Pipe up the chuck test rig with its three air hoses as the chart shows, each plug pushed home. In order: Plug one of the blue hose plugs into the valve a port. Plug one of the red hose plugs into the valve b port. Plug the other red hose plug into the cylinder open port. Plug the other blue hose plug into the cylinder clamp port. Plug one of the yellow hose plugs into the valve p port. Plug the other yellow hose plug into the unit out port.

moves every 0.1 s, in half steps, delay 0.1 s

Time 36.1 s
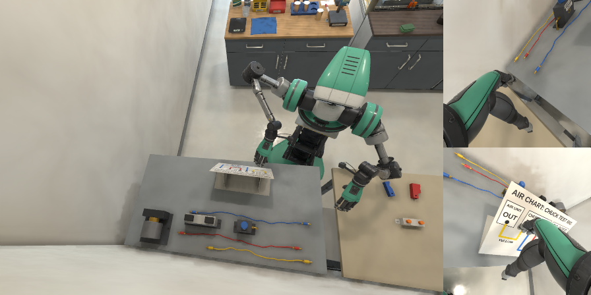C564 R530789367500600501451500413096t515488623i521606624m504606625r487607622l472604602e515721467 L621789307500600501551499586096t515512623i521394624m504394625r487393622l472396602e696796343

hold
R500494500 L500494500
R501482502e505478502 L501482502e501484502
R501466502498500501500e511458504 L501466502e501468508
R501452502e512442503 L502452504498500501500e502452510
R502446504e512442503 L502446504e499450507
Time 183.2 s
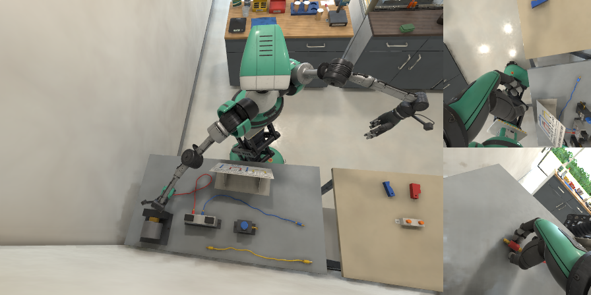C564 R372833323499600500503500600029t515525624i524568625m506568625r490540566l479539560e427756355 L648735369418549471456413476029t515475625i524431626m507431626r490460566l479461559e602679417

Rt500504500i500496500m500496500
Ri500496500m500496500
Rt501504500i500495500m500496500
Rt501505500i500495500m500496500
Ri500495500m500496500
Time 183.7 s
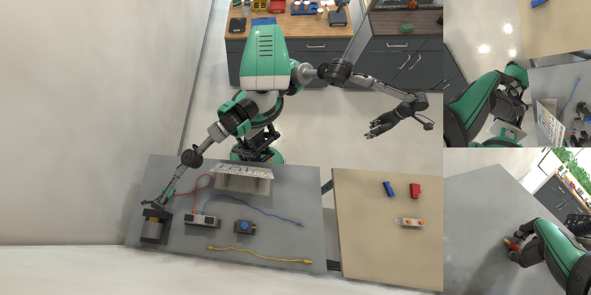C564 R372833323499600499503501600018t514528624i524561625m506561625r490540566l479539560e427756355 L648735369418549471456413476029t515475625i524431626m507431626r490460566l479461559e602679417

Rt500505500i500495500m500496500
R500496502t500501500i500498500m500496500
R498488502t501504499m500500499
R496482502500498500500t501509498i499497499m500498499r500500498l500500499
R498480504500492500500t501513496i498495498m500497498r500500497l501500497
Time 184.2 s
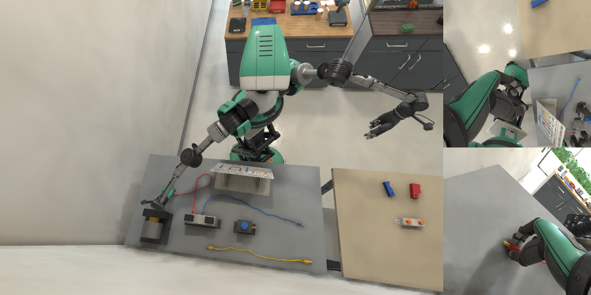C564 R372832323499600500503501600013t515529625i524558626m506557625r490540566l479539560e426756356 L647735369418550472456413476029t515475625i524431626m507431626r490460566l479461559e602679417

R496474508500486500500t501513496i498494497m500495498e476504543
R494468508500480500500t501513496i498493497m500493497r500500497e476500547
R496474504502472500500i499492498r500500497l501500497e478492545
R498484500502464500500t501512497e480490541
R500494498502462502500r500500497e484494537
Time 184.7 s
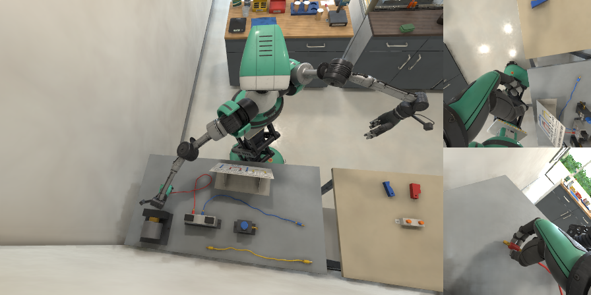C564 R371825325499600500488500599011t515532624i524558625m507558625r490540562l479539556e420755367 L647735369418550472456413476029t515475625i524431626m507431626r490460566l479461559e602679417

R500496496500462502500m499494498r500500497l500500498
R502498496500460502500
R502498498500460502500
R502498498502460502500t502513496i499494497r500501498l500501498
R500498498502460502500
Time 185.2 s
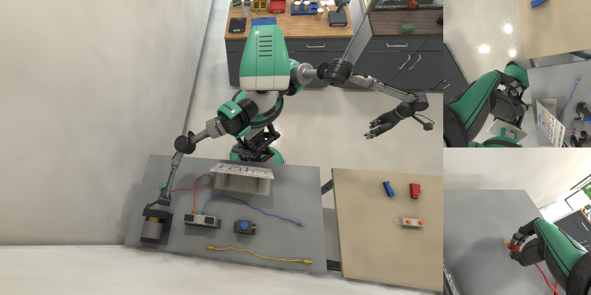C564 R371824324497600500454499589011t515531625i524557626m506557625r490540559l479539553e416753377 L647735369418550472456413476029t515475625i524431626m507431626r490460566l479461559e602679417

R500498496500460502500
R500498496500462502500r499501499l500501499
R502498496500462502500
R502498498500460502500
R502496498500460500500t500513496i498493498r500502499l500501500
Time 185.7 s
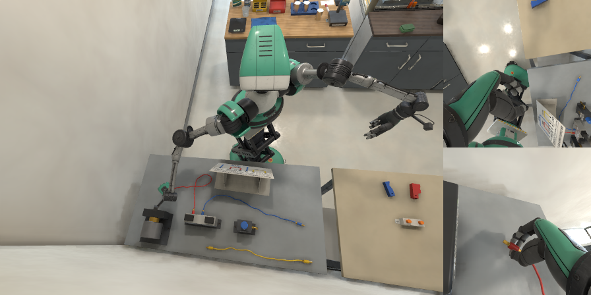C564 R371824323495600499426497567011t516531624i525557625m506557625r490541557l478541551e413750385 L647735369418550472456413476029t515475625i524431626m507431626r490460566l479461559e602679417

R500496498500460500500
R500498496498460502500
R500498496498460502500e493476532
R502496498498460502500e489456523
R500496498498462502500e489444517
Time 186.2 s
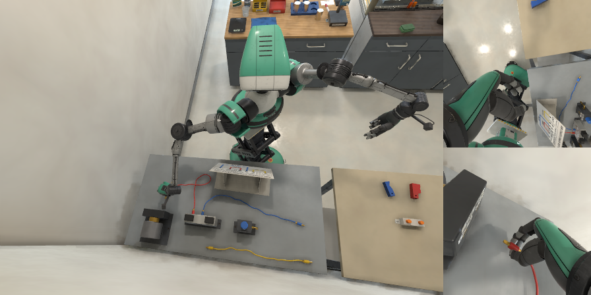C564 R371823322495600497406496535011t515531624i524558626m506557625r490543556l478542551e411745393 L647735369418550472456413476029t515475625i524431626m507431626r490460566l479461559e602679417

R502498498498470502500e490452504
R502498498500480500500
R502500500500490500500
hold
hold
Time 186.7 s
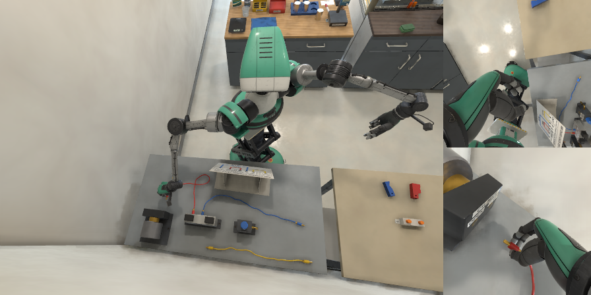C564 R371823321494600495401495513011t515532624i524558626m506557625r490543556l478542551e410736396 L647735369418549471456413475029t515475625i524431626m507431626r490460566l479461559e602681417

hold
hold
hold
Rt499512497
hold
